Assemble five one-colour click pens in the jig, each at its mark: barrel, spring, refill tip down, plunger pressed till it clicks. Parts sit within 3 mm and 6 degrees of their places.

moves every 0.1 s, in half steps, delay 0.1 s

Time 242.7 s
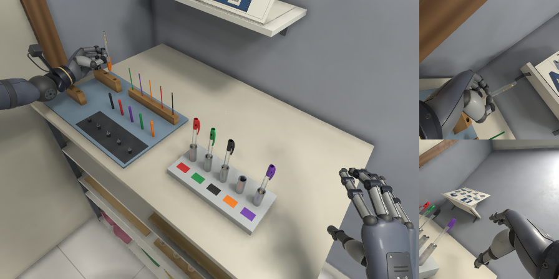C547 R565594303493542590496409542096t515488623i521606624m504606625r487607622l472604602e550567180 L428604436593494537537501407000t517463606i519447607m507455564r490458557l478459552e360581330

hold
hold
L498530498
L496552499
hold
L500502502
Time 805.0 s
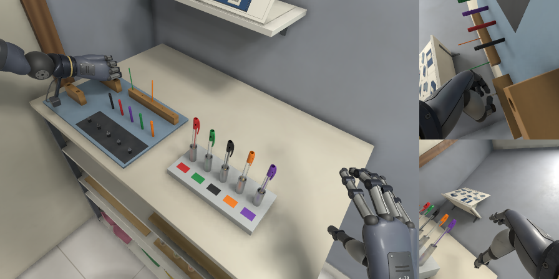C547 R565593303493543590497410542096t515488623i521606624m504606625r487607622l472604602e551566180 L427620436516542589402500517000t518464606i519444608m506457574r490459565l478461559e357548350

Lt500499500i501505500
Lt500498500
Lt500497500i500502500
Lt500500499
Lt500499499i500502499m500500499r500500499l501500499
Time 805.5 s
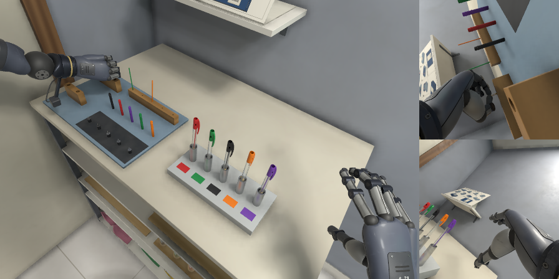C547 R565593303493543590497410542096t515488623i521606624m504606625r487607622l472604602e551566180 L427620436516542589402500517000t518462607i519448608m506457574r490459565l478461559e357548350

Lt500498499i500503498m500500497r500500498l501499498
L500494500r500500497
L500488500m500500497l500499498
L500480500r500500498
L500476500
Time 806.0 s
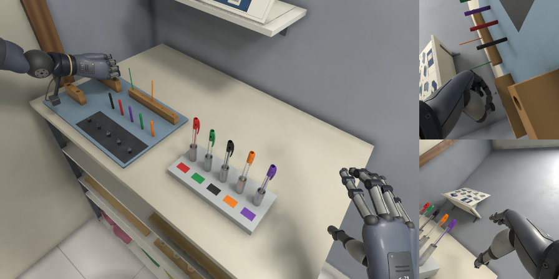C547 R565593303493543590497410542096t515488623i521606624m504606625r487607622l472604602e551566180 L427618436516542589402500517000t517463606i519449608m506457570r490459562l479460556e356547350

L500482500502498500500m500500499
hold
hold
hold
L503480495500502500500
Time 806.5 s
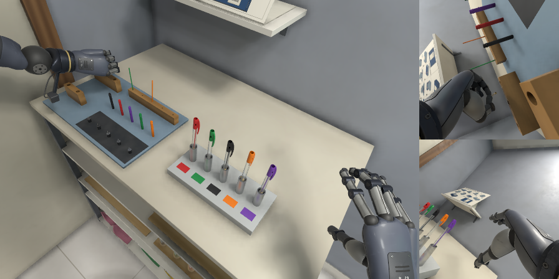C547 R565593303493543590497410542096t515488623i521606624m504606625r487607622l472604602e551566180 L427616436515542590401500516000t517463606i519449608m506457569r490459562l479460556e355546350

L510460488500504500500
L526452472502508500500
L545458451504512497500
L559468435505518495500
L564478430507520495500
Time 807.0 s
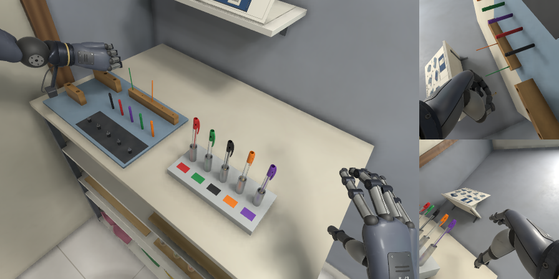C547 R565593303493543590497409542096t515488623i521606624m504606625r487607622l472604602e551566180 L436606426524539589403501525000t517463606i519449608m506457569r490459562l479460556e350542348

L568484427507520495500
L570484425505522495500
L572482425505522495500
L570482425508520497500
L570484425508520497500
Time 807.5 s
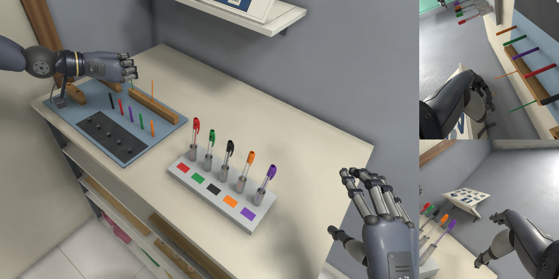C547 R565593303493543590497410542096t515488623i521606624m504606625r487607622l472604602e551566180 L453601408540533585409503542000t517463606i519449608m506457569r490459562l479460556e350544347

L570484425505522495500
L570482425505522495500
L572482427507522495500
L572484425507520495500e528518512
L570484425505520495500
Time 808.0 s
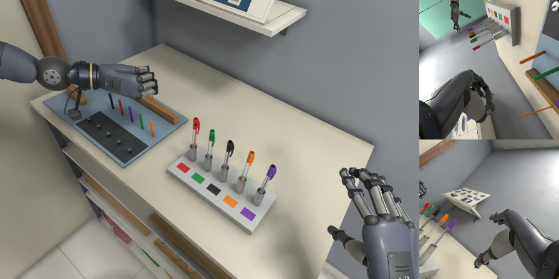C547 R565593303493543590497410542096t515488623i521606624m504606625r487607622l472604602e551566180 L473597388557526578419503559000t517463606i519449608m506457569r490459562l479460556e354549348

L570482427505522495500
L570484427506522497500
L570482425507522495500
L570482425507522495500
L568486429507522495500e551520515
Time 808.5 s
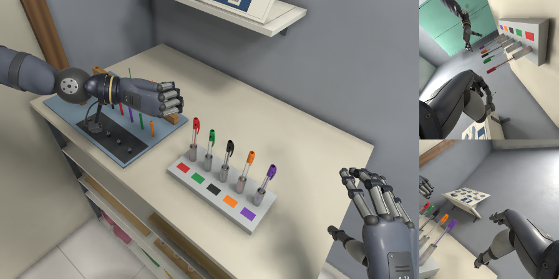C547 R565593303493543590497410542096t515488623i521606624m504606625r487607622l472604602e551566180 L492592368572519566432502573000t517463606i519449608m506457569r490459562l479460556e364556351

L567488432505520495500
L561492436506518497500
L554496441504514497500
L542498455504510497500
L528498472502508498500
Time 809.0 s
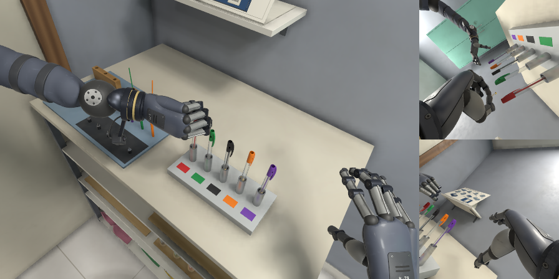C547 R565593303493543590497410542096t515488623i521606624m504606625r487607622l472604602e551566180 L508590350583513555445501583000t517463606i519449608m506457569r490459562l479460556e378560355

L512498486
L501500496
hold
hold
L499506496502500502500
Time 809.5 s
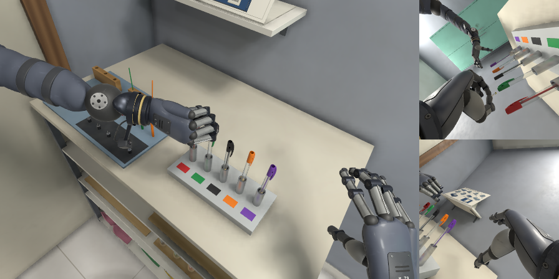C547 R565593303493543590497410542096t515488623i521606624m504606625r487607622l472604602e551566180 L511589348584512553447500585000t517463606i519449608m506457569r490459562l479460556e382562355

L499512494504500501500
L501514496
L500516498
L498512500
L494508503
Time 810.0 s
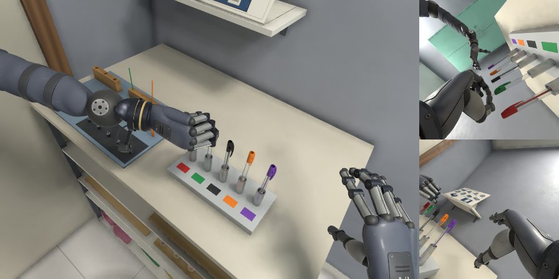C547 R565593303493543590497410542096t515488623i521606624m504606625r487607622l472604602e551566180 L511593347584512553447498585000t517463606i519449608m506457569r490459562l479460556e382563354

L494504503
L496502499
L498500498
Li500502500
hold
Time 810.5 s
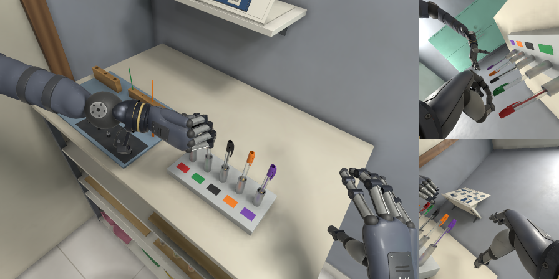C547 R565593303493543590497410542096t515488623i521606624m504606625r487607622l472604602e551566180 L510593347584512553447498585000t517463606i519449608m506457569r490459562l479460556e381565353

L502500500
L502500502e505492505
L502500502e505492505
L502498502e502498502
L502500500
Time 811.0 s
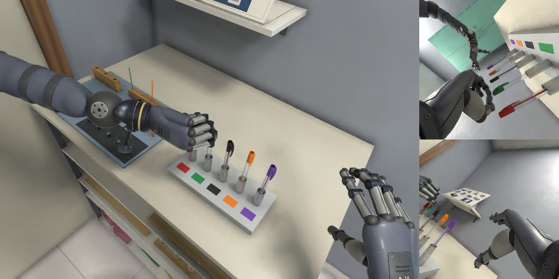C547 R565593303493543590497410542096t515488623i521606624m504606625r487607622l472604602e551566180 L511593347584512553447498585000t517462606i519449609m506457569r490459562l479460556e382564354

hold
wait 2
L500500502i500502498
Lt500499499i500501498
L500500500m500500501r500500501
Li500501499
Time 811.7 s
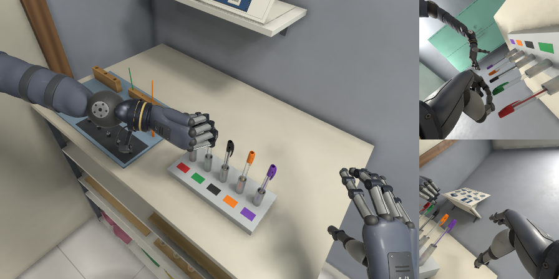C547 R565593303493543590497410542096t515488623i521606624m504606625r487607622l472604602e551566180 L511593347584512553447499585000t517462606i519448608m506457569r490459562l479460556e382564353

Lm500500502l500501501
Lr500500501
hold
hold
Lt500499500i500501500
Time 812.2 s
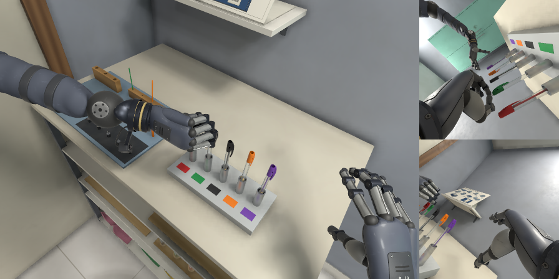C547 R565593303493543590497410542096t515488623i521606624m504606625r487607622l472604602e551566180 L511593347584512553447499585000t517463606i519448608m507457571r490459563l478461557e382564353

Lt500500501i500501500
Lt500502500i500498500
Lt500503500i500497500
Lt500506500i499492500
Li499492500m500500501r500500501l500500501
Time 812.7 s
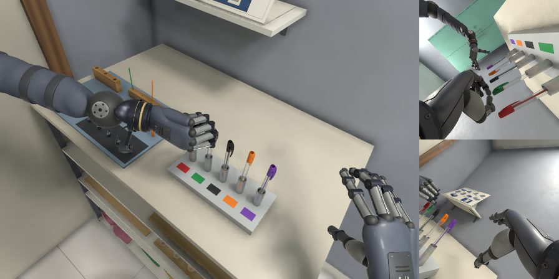C547 R565593303493543590497410542096t515488623i521606624m504606625r487607622l472604602e551566180 L511593347584512553447499585000t517464606i519447608m507457571r490459563l478461557e382564353

Lt500502500m500500502r500500502l500500502
hold
Lm500500502l501500501
Lr500500501l501500501
hold
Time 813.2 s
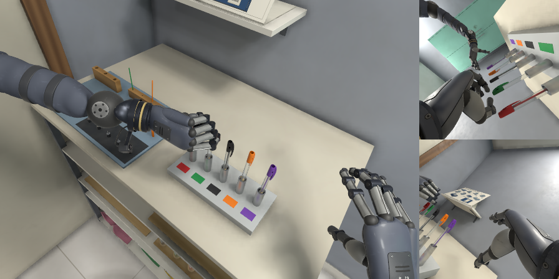C547 R565593303493543590497410542096t515488623i521606624m504606625r487607622l472604602e551566180 L511593347584512553447498585005t517468606i518439608m507457573r490459565l478461559e382564353

hold
R500490500496500499500
R500480498490500499500
R500464498482500499500
R500452498473500498500
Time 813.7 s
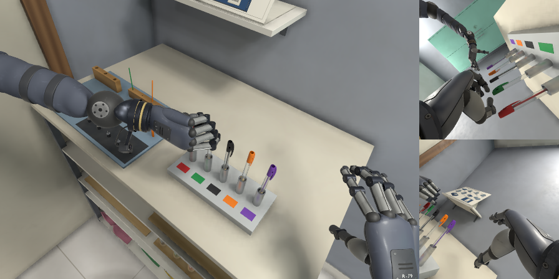C547 R565592303493546589496411546096t515488623i521606624m504606625r487607622l472604602e552563179 L511593347584512553447498585005t517468606i518439608m507457574r490459566l479461560e382564353

R500446498471500496500
R499450496471500496500
R499460496477502497500
R502472498486502500500
R500488498492500501500
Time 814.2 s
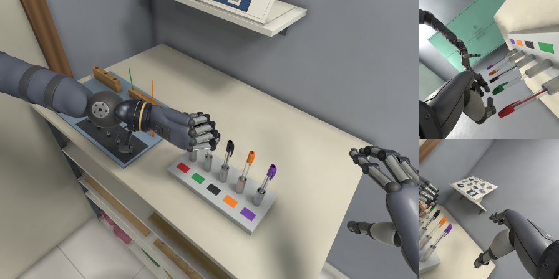C547 R565579302495567574495425566096t515488623i521606624m504606625r487607622l472604602e558543175 L511593347584512553447499585005t517468606i518439608m507457574r490459566l479461560e382564353

hold
R500500500
hold
L500498500
L497488505
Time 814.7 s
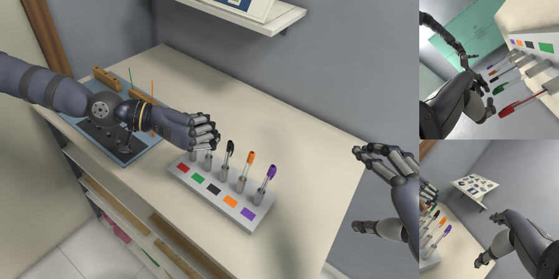C547 R565579301495568573495427568096t515488623i521606624m504606625r487607622l472604602e558542175 L511593347584512553447498585005t517468606i518439608m507457574r490459566l479461560e382564353

L490480512500498500500
L476484532500490502500
L463494550498482502500
L451500568498474500500
L443502577496472501500e457472498
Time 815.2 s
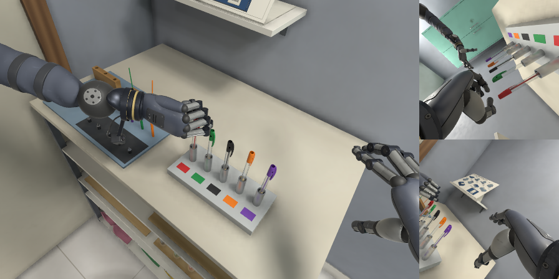C547 R565579301495568573495427568096t515488623i521606624m504606625r487607622l472604602e558542175 L505591356579513560439498579005t517468606i518439608m507457574r490459566l479461560e378559355

L439504582496472501500e457472496
L440506584498472500500
L439516582498470502500
L441522581498470502500
L443526581498470500500
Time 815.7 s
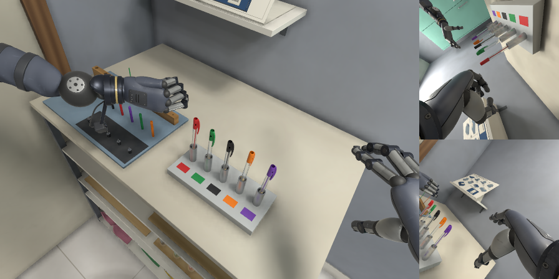C547 R565579301495568573495427568096t515488623i521606624m504606625r487607622l472604602e558542175 L488593378560516579420500561005t517468606i518439608m507457574r490459566l479461560e367553354

L443530581498472500500
L443532579498472502500e487496496
L443532579498472502500e494496499
L450528572498474500500e498500498
L457524563498478500500
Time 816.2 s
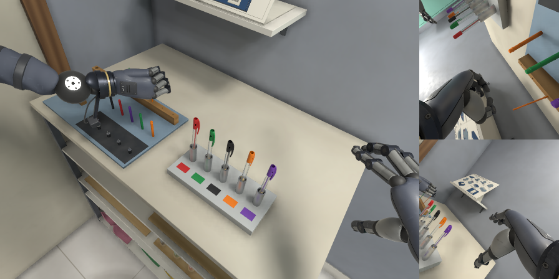C547 R565579301495568573495427568096t515488623i521606624m504606625r487607622l472604602e558542175 L472601401538518591408500538005t517468606i518439608m507457574r490459566l479461560e363553352

L468518545498484500500
L478512530498488500500
L490506514
L497502505
hold
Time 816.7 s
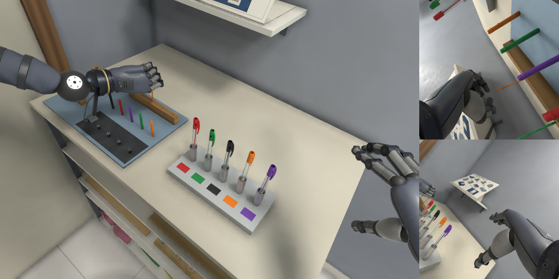C547 R565579301495568573495427568096t515488623i521606624m504606625r487607622l472604602e558542175 L466605410527519594404500528005t517468606i518439608m507457574r490459566l479461560e363554351

hold
L504508501
L508516503
L506520501500498500500
L502518500
L502512500
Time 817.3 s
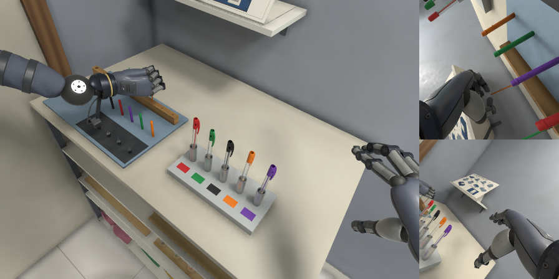C547 R565579301495568573495427568096t515488623i521606624m504606625r487607622l472604602e558542175 L467608410526519595404500527005t517468606i518439608m507457574r490459566l479461560e365556351

hold
hold
Lt500496500i500505500
Lt500495500
Li500506500
Li501506500
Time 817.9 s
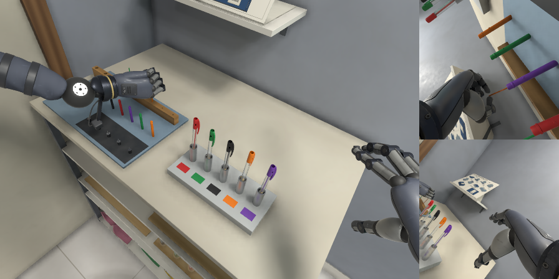C547 R565579301495568573495427568096t515488623i521606624m504606625r487607622l472604602e558542175 L467609410526519595404500527000t517465606i518442608m507457574r490459566l479461560e365557351

Li501506499
Lt500498500
Lt500498500
Lt500496500
Lt500499499i500502499m500500499r500500499l500500499
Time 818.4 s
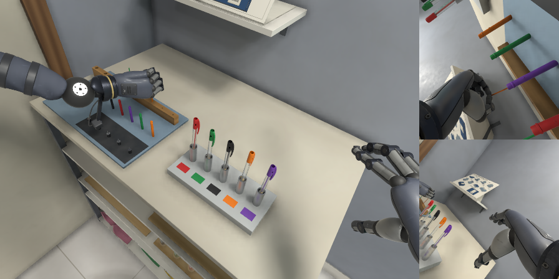C547 R565579301495568573495427568096t515488623i521606624m504606625r487607622l472604602e558542175 L467609410526519595404500527000t517462607i519449608m507457574r490459566l479461560e365557351

Lm500500497r500500498l500500498
Lr500500497
Lt501499499i501503498m500500497r500500497l500499498
L498498498
L495492497
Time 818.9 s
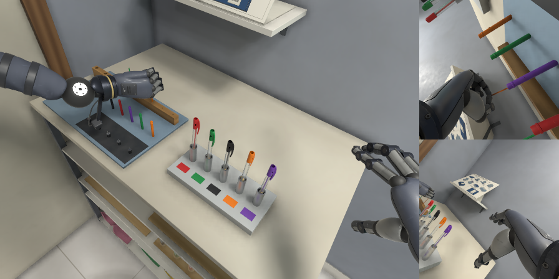C547 R565579301495568573495427568096t515488623i521606624m504606625r487607622l472604602e558542175 L467609410526519595404500527000t517462606i519449608m507457571r490459563l479461557e365557351

L498476498
L502458500
L508444497500502500500
L514440488500504502500
L529442463500510500500
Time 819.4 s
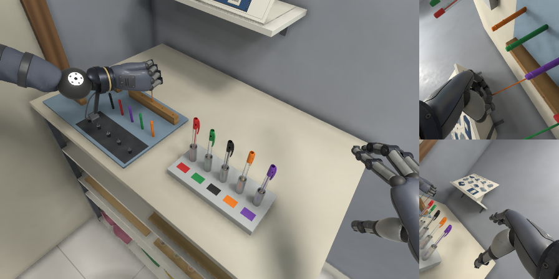C547 R565579301495568573495427568096t515488623i521606624m504606625r487607622l472604602e558542175 L467601410527519594404500527000t518462606i520449608m507457570r490459562l478460557e363553352

L542450441500514500500e501476510
L550452426502518500500e508476513
L553448423502520500500
L555448421500520500500
L555448421500520500500
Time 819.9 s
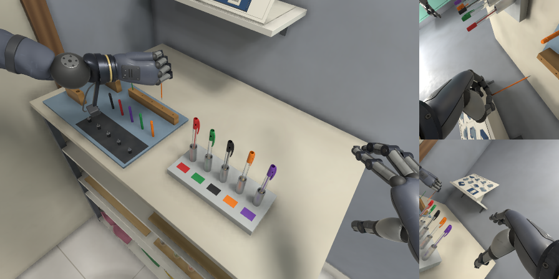C547 R565579301495568573495427568096t515488623i521606624m504606625r487607622l472604602e558542175 L478587394539518590408499540000t518462606i520449608m507457570r490459562l478460557e363546354

L555448421500520500500
L555448421500520502500
L555448421500520500500
L555450423502520500500e546472522
L555456421502520500500
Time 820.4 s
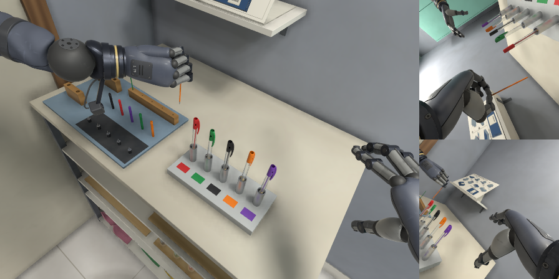C547 R565579301495568573495427568096t515488623i521606624m504606625r487607622l472604602e558542175 L495572371556518581418499557000t518462606i520449608m507457570r490459562l478460557e374540360

L557466421500520500500
L553482423500520500500
L548494430500518500500
L535508450500512500500
L520514473500508500500
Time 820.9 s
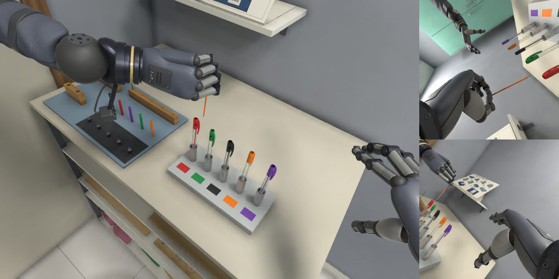C547 R565579301495568573495427568096t515488623i521606624m504606625r487607622l472604602e558542175 L509566350569518570429498570000t518462606i520449608m507457570r490459562l478460557e388539363

L506512489
R498498500
hold
hold
L500500498499500496500
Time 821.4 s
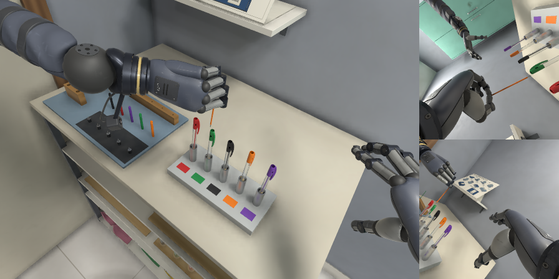C547 R565578301495568573495427568096t515488623i521606624m504606625r487607622l472604602e558542175 L511568348571518569431498572000t518462606i520449608m507457570r490459562l478460557e389541363

L497502496499500492500
L495514497499500492500
L495528497499500492500
L498548498e496544486
L500566500
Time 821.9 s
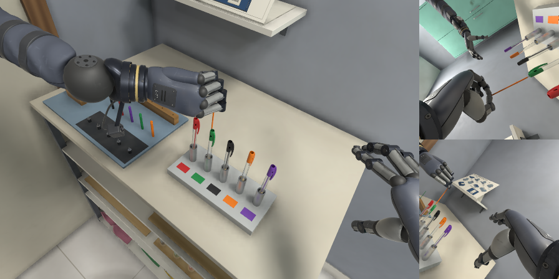C547 R565578301495568573495427568096t515488623i521606624m504606625r487607622l472604602e558542175 L510570347571514568431503572000t518462606i520449608m507457570r490459562l478460557e387547361

L502576500
L502576500
L500562500
L500542500
L500520500
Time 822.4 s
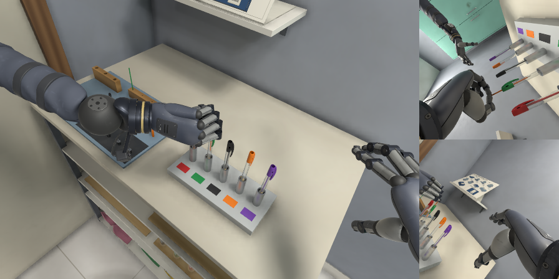C547 R565578301495568573495427568096t515488623i521606624m504606625r487607622l472604602e558542175 L511589347572514568431503572000t518462606i520449608m507457570r490459562l478460557e386561356

L500506500
hold
hold
L500500502
L500502502
L502504502
